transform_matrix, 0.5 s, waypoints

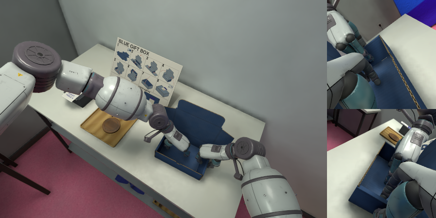R 667 -137 46, 0 -4 -100, -7 100 -4, 5, tips 23 40 153, 24 77 154, 9 55 80. L 656 7 23, 9 1 -100, -14 99 -1, 47, tips 22 -12 153, 21 -105 155, 8 -54 93. Camera 264 -98 883, 53 28 -80, 54 -84 7
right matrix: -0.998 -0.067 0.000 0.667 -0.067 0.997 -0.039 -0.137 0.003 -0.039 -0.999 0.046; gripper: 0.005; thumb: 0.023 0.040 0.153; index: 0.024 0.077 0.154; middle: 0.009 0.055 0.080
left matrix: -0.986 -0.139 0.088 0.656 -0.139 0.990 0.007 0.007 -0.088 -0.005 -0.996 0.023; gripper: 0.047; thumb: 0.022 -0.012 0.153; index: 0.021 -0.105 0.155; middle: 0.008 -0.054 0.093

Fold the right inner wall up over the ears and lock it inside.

right matrix: -0.998 -0.064 -0.012 0.670 -0.064 0.996 0.062 -0.139 0.008 0.063 -0.998 0.043; gripper: 0.000; thumb: 0.026 0.074 0.139; index: 0.030 0.044 0.140; middle: 0.009 0.056 0.079
left matrix: -0.987 -0.139 0.080 0.656 -0.139 0.990 0.010 0.010 -0.081 -0.001 -0.997 0.001; gripper: 0.033; thumb: 0.025 -0.015 0.153; index: 0.022 -0.099 0.155
